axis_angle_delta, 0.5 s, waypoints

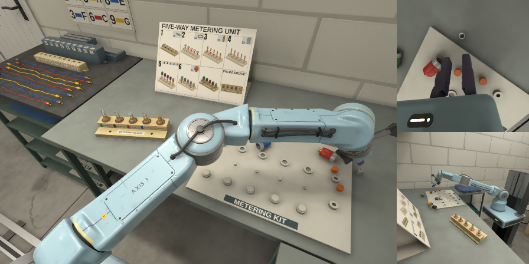R 641 -530 86, 35 -42 -83, -73 -68 4, 19. Base. Camera 118 -313 599, 63 33 -70, 42 -91 -5

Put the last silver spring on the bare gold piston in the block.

position: 2.5 -3.9 -6.8; rotation: 0.10 -0.56 -0.82 4.1
base: 0.0 0.0 0.0
